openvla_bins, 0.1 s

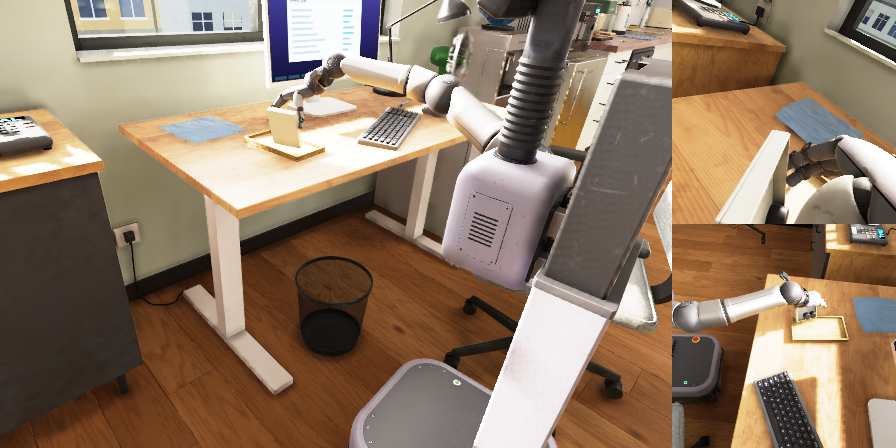R -141 -278 1152, -28 95 15, -88 -32 36, 77, tips 7 -9 101, 18 82 105, 3 78 107, -11 102 97. Camera 1190, 6 -86 -50

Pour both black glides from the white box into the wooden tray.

130 128 133 114 127 135 195 128 128 128 128 128 128 128 128 128 128 128 128
